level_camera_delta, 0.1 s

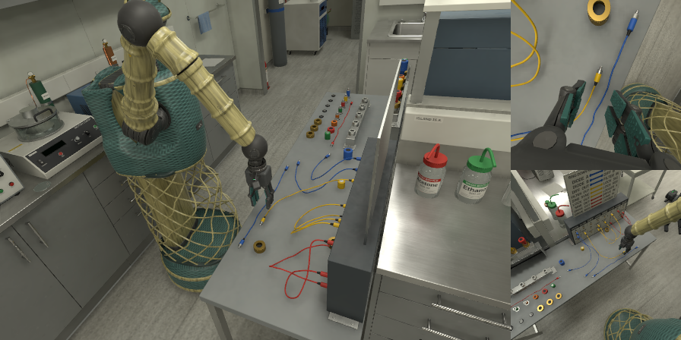R -71 788 864, 0 100 -3, -93 1 38, 46. Camera 875, -7 60 80, 99 12 0

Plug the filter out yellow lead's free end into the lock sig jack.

R502517498500501500477
